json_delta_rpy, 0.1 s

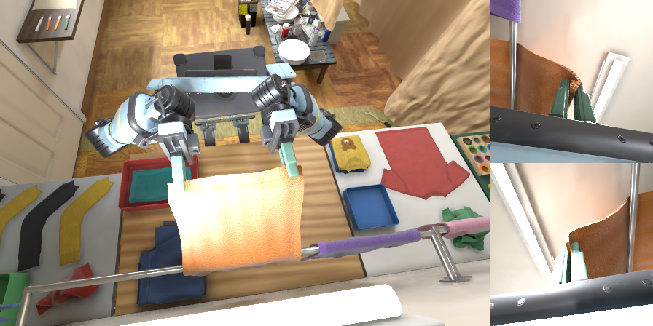R 608 -139 1399, 100 0 -2, -2 0 -100, 3. L 611 88 1396, 100 0 -3, 3 1 100, 10. Base. Camera 780 -49 1835, -42 9 -90, 17 98 2

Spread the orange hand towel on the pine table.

{"right": {"grip": 0.00}, "left": {"grip": 0.05}, "base": {"forward": -15.6, "left": 0.5, "turn_left": 0.0}}
